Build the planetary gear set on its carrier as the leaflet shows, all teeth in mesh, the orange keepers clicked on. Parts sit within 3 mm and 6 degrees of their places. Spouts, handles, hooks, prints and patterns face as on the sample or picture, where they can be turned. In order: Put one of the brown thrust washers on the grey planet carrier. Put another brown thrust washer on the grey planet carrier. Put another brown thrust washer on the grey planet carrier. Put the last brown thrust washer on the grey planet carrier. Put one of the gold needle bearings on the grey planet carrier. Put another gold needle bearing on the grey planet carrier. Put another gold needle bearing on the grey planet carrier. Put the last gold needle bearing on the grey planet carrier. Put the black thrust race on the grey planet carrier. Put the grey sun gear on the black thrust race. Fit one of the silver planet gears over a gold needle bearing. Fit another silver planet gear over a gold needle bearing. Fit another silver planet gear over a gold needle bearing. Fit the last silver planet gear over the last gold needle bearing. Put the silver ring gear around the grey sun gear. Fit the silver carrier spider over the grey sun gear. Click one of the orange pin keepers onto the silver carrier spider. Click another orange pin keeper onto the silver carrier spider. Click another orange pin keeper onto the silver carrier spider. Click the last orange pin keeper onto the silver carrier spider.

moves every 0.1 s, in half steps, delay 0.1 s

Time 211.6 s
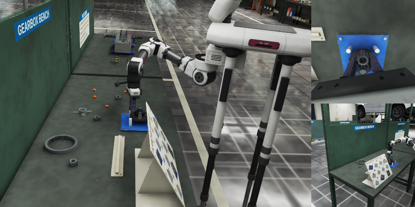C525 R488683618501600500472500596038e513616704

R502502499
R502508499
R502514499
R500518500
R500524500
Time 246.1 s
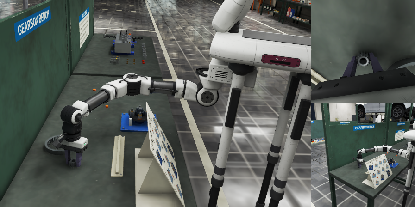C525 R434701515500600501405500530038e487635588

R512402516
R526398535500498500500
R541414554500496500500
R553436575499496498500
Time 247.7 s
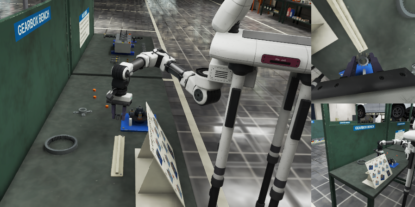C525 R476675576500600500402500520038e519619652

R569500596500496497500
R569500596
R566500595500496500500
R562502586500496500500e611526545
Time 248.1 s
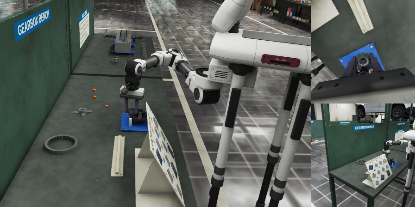C525 R490675595500600500402500518038e540621666

R551506572
R532512546
R515516524
R506514508
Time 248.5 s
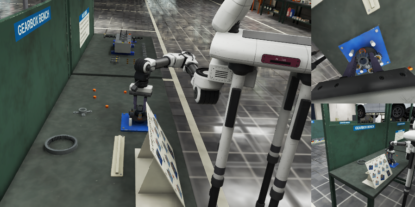C525 R499677607500600500401500516038e560626673

R501510502
R500506500
hold
hold
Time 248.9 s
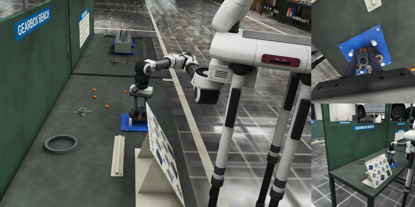C525 R499679608500600500401500516038e561627673

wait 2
R500502500
R500508497
R500512497
R500516497
R500518500
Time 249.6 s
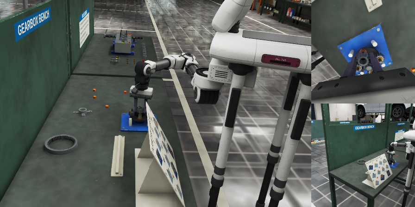C525 R499680607500600500401500516038e561628674

R500520500
R500518500
R500520500
R500524500500498500500
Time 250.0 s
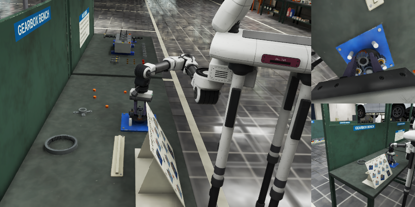C525 R499684607500600500401500516038e560629674

R500530500
R500524500
R500516500
hold
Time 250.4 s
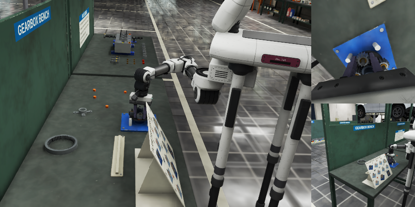C525 R499689607501600500401501515038e560632674

hold
R500504500500500500510
R500504500500500500505
hold
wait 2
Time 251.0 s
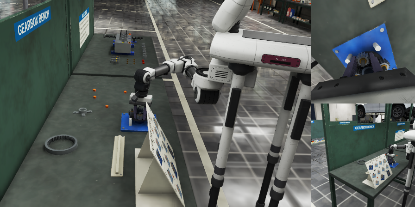C525 R499690607500600500401500515038e560632674

hold
hold
R500484500
R500462500
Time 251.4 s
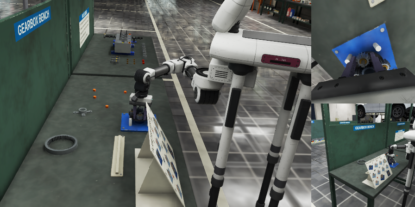C525 R499690607500600500401500515043e560632674

R490440493500502500500
R471428482500504500500
R445440464500508500500
R420466447500514500536
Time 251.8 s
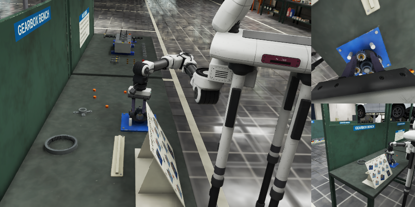C525 R496678605500600500401500517043e557627673

R405490436500518500500
R399498435500518500500
R399500435500518500500
R399500435500518500500
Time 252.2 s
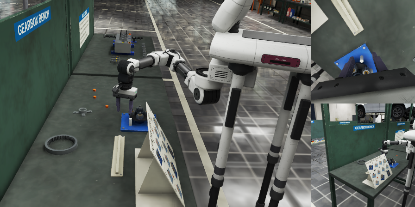C525 R477675593501600500404501528060e537622664

R401502434501520502500
R401502437501520502500
R401502437501518502500
R401502437500518500500
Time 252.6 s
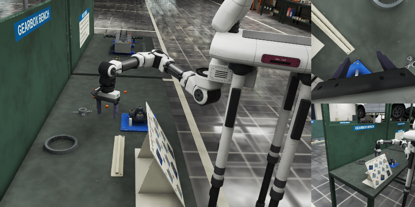C525 R457675580501600500409501541079e517620650

R399502435501518502500
R401502437501520502500
R401506437500518503500
R401510437500518503500
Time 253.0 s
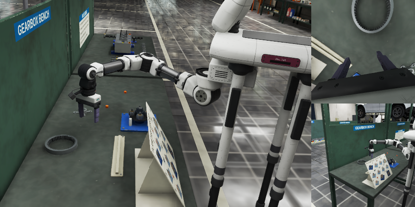C525 R438675567502600501415501552079e502620633

R402520439501518502500
R404530439501520502500
R419546448501516502500
R438558464501514502500
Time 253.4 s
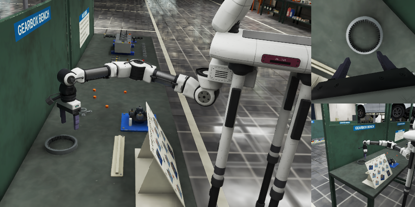C525 R419679554501600500422501563079e492624610

R464556482
R484544495
R496528501
R498516501
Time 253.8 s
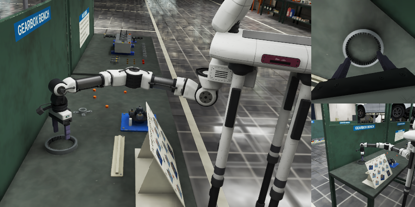C525 R412689550501600501425500566079e488630598

R498510501
hold
hold
hold
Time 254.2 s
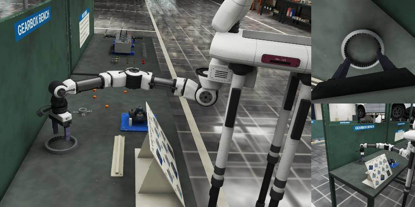C525 R412690550501600501425500566079e488631598

hold
R500520497500506500500
R499540496500508500500
R499552496500506500500
R498544497
R500530500
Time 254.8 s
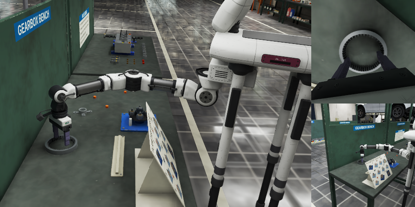C525 R412697550501600501428500569079e488635598

R500518500498500501527
R498508501
R500504500
R500502500
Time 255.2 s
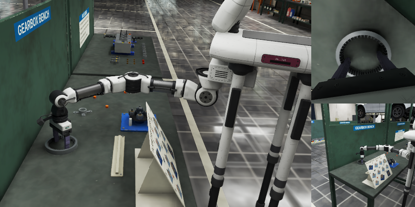C525 R412701550500600500428500569079e488637598

R500502500
R500502500
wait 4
R500482500
R501458502
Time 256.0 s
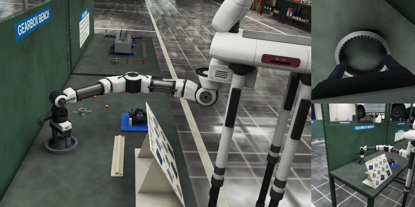C525 R412701550500600500428500569096e488637598

R506420505
R517394512500500500500
R536392528
R556410545
